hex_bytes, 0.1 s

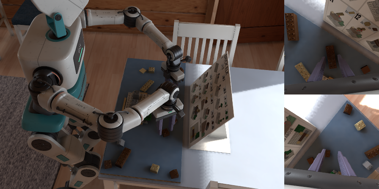R 113 1133 841, 0 100 0, -91 0 -41, 46. L 159 1171 1118, 0 100 0, 55 0 -83, 45. Base. Camera 1224, 1 73 68, 100 -1 0

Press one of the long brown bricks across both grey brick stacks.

800800814800800800A39800800800800800800A51800800800
